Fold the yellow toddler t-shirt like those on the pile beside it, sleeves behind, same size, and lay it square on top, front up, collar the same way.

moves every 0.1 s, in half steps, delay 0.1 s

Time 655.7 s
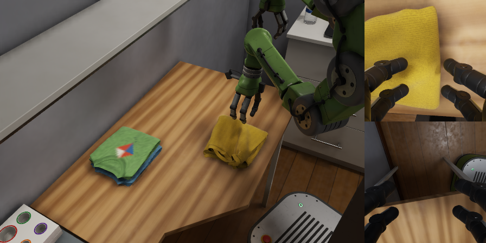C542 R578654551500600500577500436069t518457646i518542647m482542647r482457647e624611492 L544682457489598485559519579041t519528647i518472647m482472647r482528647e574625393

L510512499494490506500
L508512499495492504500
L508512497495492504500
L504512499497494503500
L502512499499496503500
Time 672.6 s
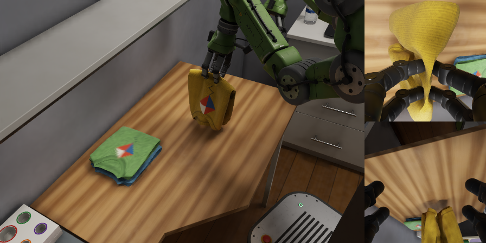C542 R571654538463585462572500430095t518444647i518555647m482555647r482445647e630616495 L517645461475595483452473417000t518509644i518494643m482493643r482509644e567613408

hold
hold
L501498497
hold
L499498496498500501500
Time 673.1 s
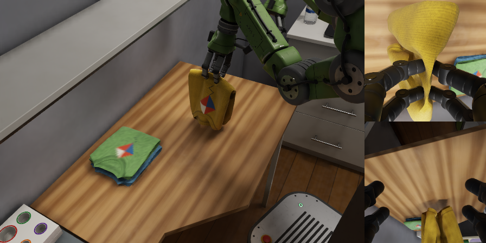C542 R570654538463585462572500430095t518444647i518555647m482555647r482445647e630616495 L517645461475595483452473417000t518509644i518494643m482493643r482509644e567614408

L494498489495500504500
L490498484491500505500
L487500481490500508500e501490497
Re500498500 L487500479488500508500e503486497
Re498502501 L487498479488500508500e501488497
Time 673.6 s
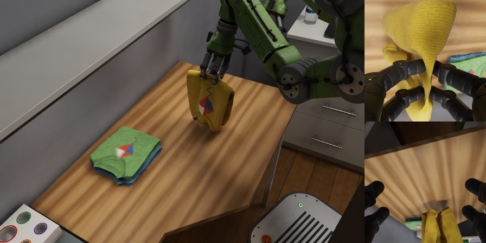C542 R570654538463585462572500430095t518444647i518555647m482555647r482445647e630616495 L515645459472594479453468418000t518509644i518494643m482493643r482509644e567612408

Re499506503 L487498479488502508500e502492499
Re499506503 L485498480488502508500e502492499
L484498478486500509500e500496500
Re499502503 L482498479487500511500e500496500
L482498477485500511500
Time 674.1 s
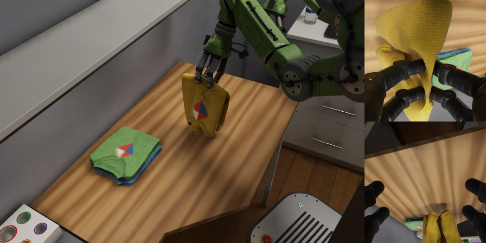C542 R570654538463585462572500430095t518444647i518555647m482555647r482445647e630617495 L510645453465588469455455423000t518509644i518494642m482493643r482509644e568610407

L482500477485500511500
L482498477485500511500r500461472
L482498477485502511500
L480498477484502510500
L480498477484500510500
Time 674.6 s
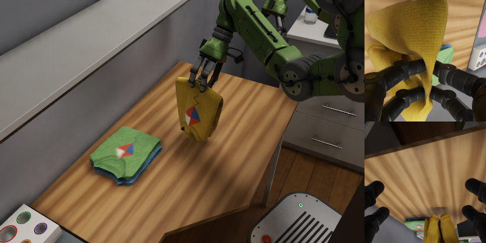C542 R570654538463585462572500430095t518444647i518555647m482555647r482445647e630617495 L505644448456579458460441430000t518509644i518494642m482494643r482509644e568610407

L477498476483500512500
L477498476483500512500
L477498476482500510500
L477498476482500510500
L477498476482500510500
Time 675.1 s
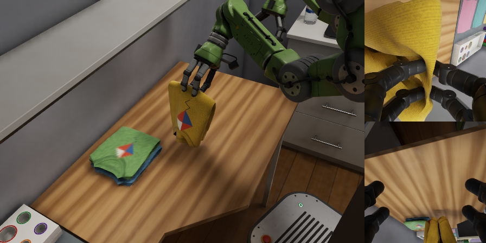C542 R570654538463585462572500430095t518444647i518555647m482555647r482445647e630617495 L499644442450569448465429439000t518509644i518494642m482494643r482510644e567611408

L478496478483498512500
L478496478481498513500
L476496479480498511500
L474496479480498509500
L474496479482498508500
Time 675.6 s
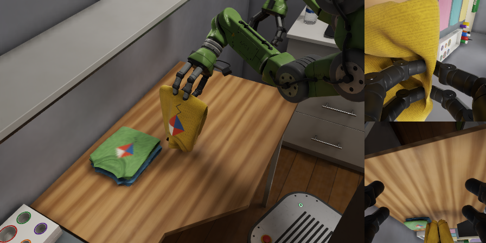C542 R570654538463585462572500430095t518444647i518555647m482555647r482445647e630617495 L492643436445553436473416453000t518509644i518494642m482494643r482510644e566612410

L474494479482498510500
L474494479482498510500
L474494479484498510500
L472496480484496508500
L472494480484496508500
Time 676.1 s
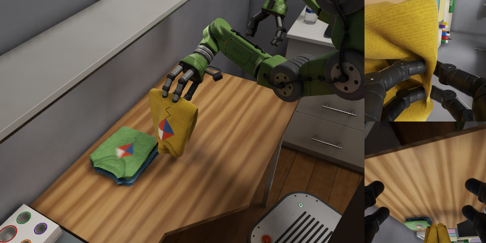C542 R570654538463585462572500430095t518444647i518555647m482555647r482445647e630617495 L485641431443538427481408466000t518509644i518494642m482494643r482510645e563614412

L470496481485496507500
L470496481487498506500
L470496479487496506500
L471498476489496504500
L469500477491496503500
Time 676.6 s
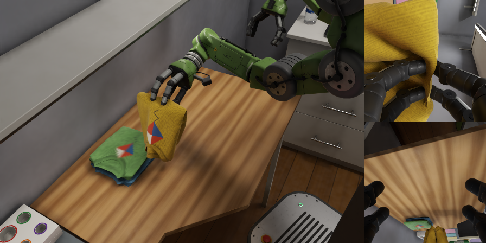C542 R570654538463585462572500430095t518444647i518555647m482555647r482445647e630617495 L477640426444525421488403478000t518509644i518495642m482494642r482510645e559615415

L467500477491498503500
L465498478493498504500
L465498478495496504500
L464500476496496501500
L463500477496498501500
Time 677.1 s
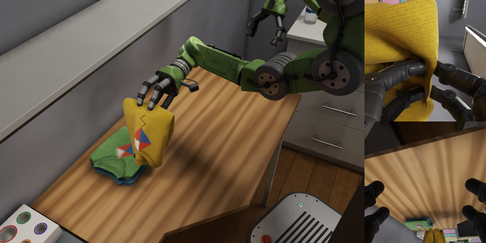C542 R570654538463585462572500430095t518444647i518555647m482555647r482445647e630617495 L468640421446518418491402484000t518509644i518495642m482494642r482510645e554615417

L463500477498498501500
L463498477500498500500
L463498477500498500500
R502498499 L465498478500498500500
L465496478500498500500
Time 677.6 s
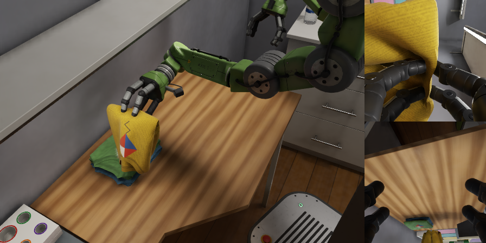C542 R570654538463585462572500430095t518444647i518555647m482555647r482445647e630617495 L457640414449516416492401486000t518509644i518495642m482494642r482510645e547615419

L465498478502498499500
L466498480
L468498481502498499500
L470498481
L472498480502500499500
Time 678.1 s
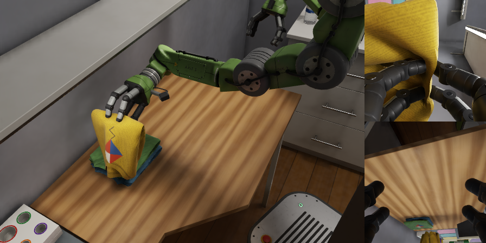C542 R570654538463585462572500430095t518444647i518555647m482555647r482445647e630617495 L448640409451517414491401486000t518509644i518495642m482494642r482510645e541613420

L473498482
L475500481502500499500
L475500481
L475502483502500499500
L475502483
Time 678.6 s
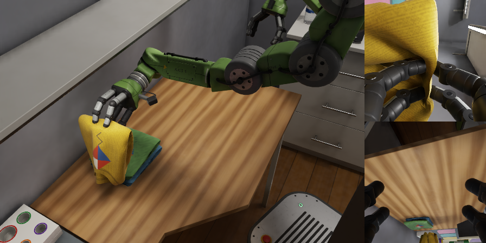C542 R570654538463585462572500430095t518444647i518555647m482555647r482445647e630617495 L440641405452518414491402484000t518509644i518495642m482494642r482510645e535612420

L478502484502500499500
L480502484
L480500486503502501500
L482502485504502499500
L480502486
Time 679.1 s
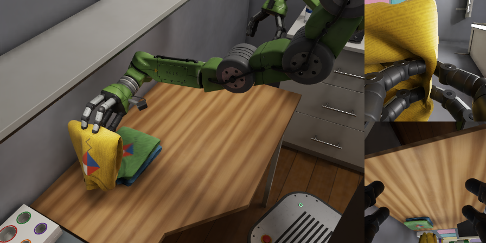C542 R570654538463585462572500430095t518444647i518555647m482555647r482445647e630617495 L434642401452520415490402483000t518509644i518495642m482494642r482510645e530610419

L482504485
L483504489
L483502489
L485502488502500499500
L487502487
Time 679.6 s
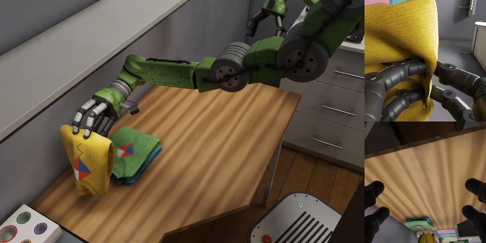C542 R570654538463585462572500430095t518444647i518555647m482555647r482445647e630617495 L429643398452521415490402482000t518509644i518495642m482494642r482510645e526609419

L488502489502502499500
L488502489
L490502491
hold
L499498498
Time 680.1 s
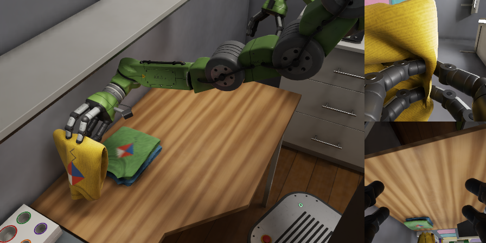C542 R570654538463585462572500430095t518444647i518555647m482555647r482445647e630617495 L425644395452522415489402481000t518509644i518495642m482494642r482510645e523607419

hold
hold
hold
hold
L504496501
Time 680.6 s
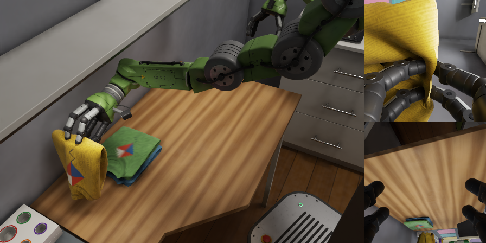C542 R570654538463585462572500430095t518444647i518555647m482555647r482445647e630617495 L424644395451522415489402481000t518509644i518495642m482494642r482510645e523607419

hold
hold
hold
hold
hold
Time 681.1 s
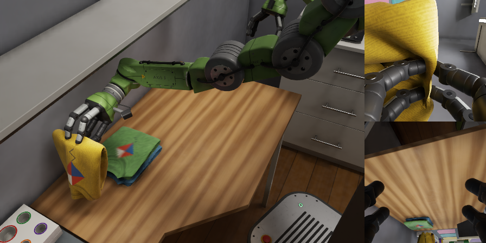C542 R570654538463585462572500430095t518444647i518555647m482555647r482445647e630617495 L425644395451522416489402481000t518509644i518495642m482494642r482510645e523607419

hold
hold
hold
hold
hold
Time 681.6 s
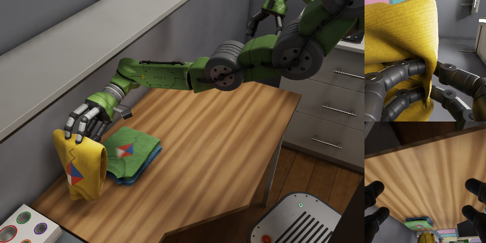C542 R570654538463585462572500430095t518444647i518555647m482555647r482445647e630617495 L424644395451522415489402481000t518509644i518495642m482494642r482510645e523607419

hold
hold
L502502499502500499500
L503506501504500499500
L504508501504500499500
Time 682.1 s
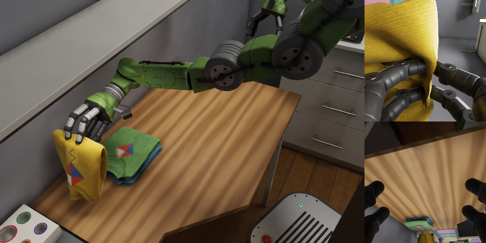C542 R570654538463585462572500430095t518444647i518555647m482555647r482445647e630617495 L424645395451523416488403480000t518509644i518495642m482494642r482510645e523607419

L504508499504500499500
L504508499506500498500
L504508499506500498500
L504510499505500496500
L504510499
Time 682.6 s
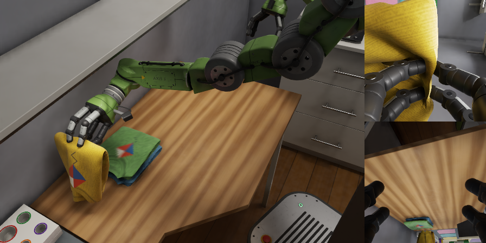C542 R570654538463585462572500430095t518444647i518555647m482555647r482445647e630617495 L425648395452528417486404476000t518509644i518495642m482494642r482510645e523608418

L503508501504500499500
L503508501506500498500
L504506501506500498500
L506506500505500496500
L505506502505500496500
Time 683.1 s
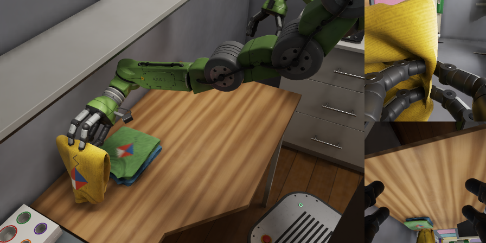C542 R570654538463585462572500430095t518444647i518555647m482555647r482445647e630617495 L425650396453532418484405473000t518509644i518494642m482494643r482510645e523608418

L505504502
L506504504504500499500
L506504506504500499500
L508502510504500499500
L513502513
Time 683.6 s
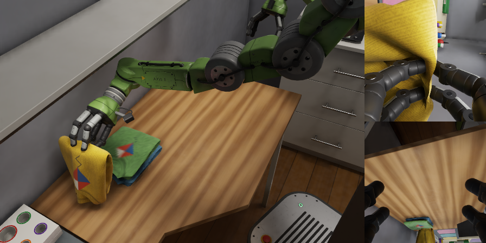C542 R570654538463585462572500430095t518444647i518555647m482555647r482445647e630617495 L426653397453536419482407469000t518509644i518494642m482494643r482510645e523608418

L514500516502500499500
L515500518504500499500
L515500520
L516502522
L515502525502498499500
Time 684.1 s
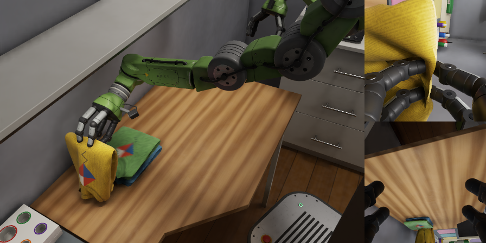C542 R570654538463585462572500430095t518444647i518555647m482555647r482445647e630617495 L429653402454538420481408467000t518509644i518494642m482494643r482510645e525608420

L517502524
L516502522504500499500
L515504520503500497500
L513504521504500499500
L515506520506500498500
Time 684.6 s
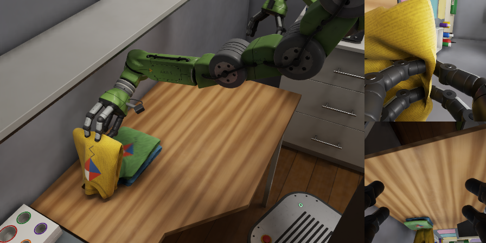C542 R570654538463585462572500430095t518444647i518555647m482555647r482445647e630617495 L432655408455541421480409465000t518509644i518494642m482494643r482510645e526608422

L515508520505500496500
L513508519505500496500
L513510519507500496500
L515512520508500497500
L515512520508500497500
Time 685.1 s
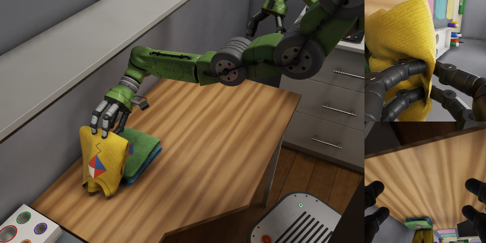C542 R570654538463585462572500430095t518444647i518555647m482555647r482445647e630617495 L435657413456545423477411461000t518509644i518494642m482494643r482510645e527608424

L515514520507500496500
L513514519509500495500
L513516519509500495500
L513516521509500495500
L515514520509500495500
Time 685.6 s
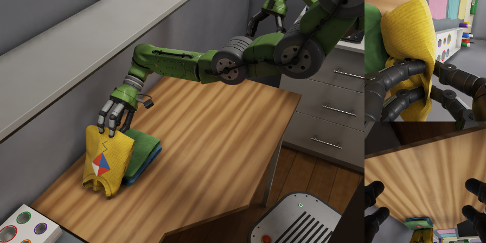C542 R570654538463585462572500430095t518444647i518555647m482555647r482445647e630617495 L438662419457552426474415455000t518509644i518494642m482494643r482510645e528608425

L515514518511500494500
L515514518511500494500
L513516519509500495500
L513516519509500495500
L513516519511500494500
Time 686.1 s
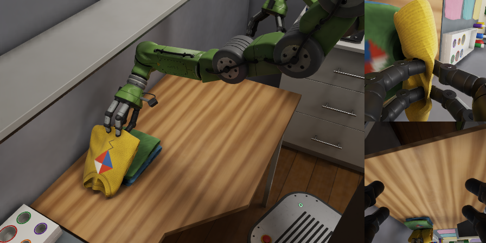C542 R570654538463585462572500430095t518444647i518555647m482555647r482445647e630617495 L442667425460560431470420448000t518509644i518494642m482494643r482510645e529608426

L515516518511500494500
L514516516509500495500
L512516517509500497500
L513516519509500497500
L512516517509500495500
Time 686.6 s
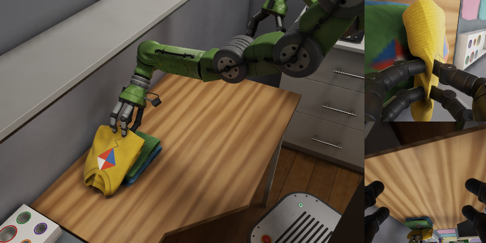C542 R570654538463585462572500430095t518444647i518555647m482555647r482445647e630617495 L445672430463567436466426442000t518509644i518494642m482494643r482510645e529609427

L512516517509500495500
L512516517509500495500
L511516515509500495500
L511514515507500496500
L511512513508500497500
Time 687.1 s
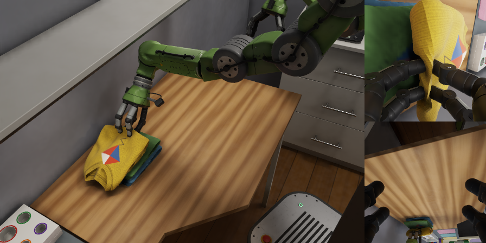C542 R570654538463585462572500430095t518444647i518555647m482555647r482445647e630617495 L447677434466573441463432437000t518509644i518494642m482494643r482510645e529609428

L511510513508500497500i500535475
L510510511506500498500
L509510514505500496500
L508510512505500496500m500536474
L508508510506500498500
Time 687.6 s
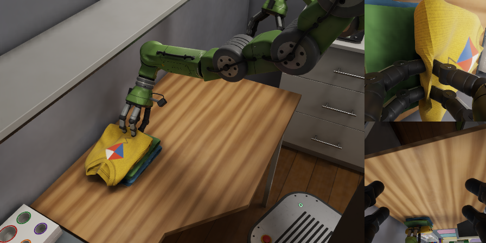C542 R570654538463585462572500430095t518444647i518555647m482555647r482445647e630617495 L450680438468577445461436433000t518509644i518494642m482494643r482510645e529609429

L510508509506500498500
L510506509
L509506508504500499500
L509508508503500497500
L507506508503500497500
